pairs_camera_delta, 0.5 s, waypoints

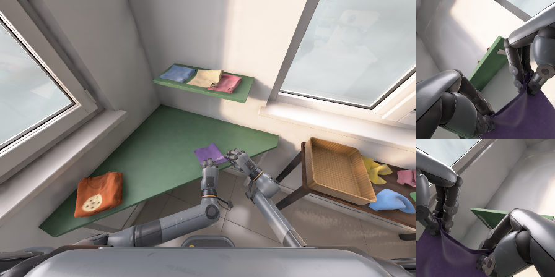R 98 92 689, -59 -16 79, -34 -84 -42, 0, tips 16 36 123, 24 49 125, 6 49 125, -13 48 121. L 17 120 667, -5 -35 94, -5 94 35, 0, tips 15 -38 124, 24 -50 125, 6 -51 126, -13 -47 121. Base. Head 0 50. Camera 1522, 0 -64 -77

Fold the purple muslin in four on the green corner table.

R: position x=-9 y=-23 z=-34 rotation rx=-13.6 ry=+3.9 rz=-4.3 thumb thumb_x=+5 thumb_y=+29 thumb_z=-13 index index_x=-1 index_y=-17 index_z=-8 middle middle_x=+0 middle_y=-9 middle_z=-5 ring ring_x=-1 ring_y=+0 ring_z=+0 | L: position x=-7 y=-24 z=-31 rotation rx=-13.5 ry=+4.5 rz=-3.7 grip=+1 thumb thumb_x=+6 thumb_y=-32 thumb_z=-14 index index_x=-2 index_y=+18 index_z=-8 middle middle_x=+0 middle_y=+12 middle_z=-6 ring ring_x=+0 ring_y=+0 ring_z=+0 | base forward=+0 left=+0 turn_left=+0.0
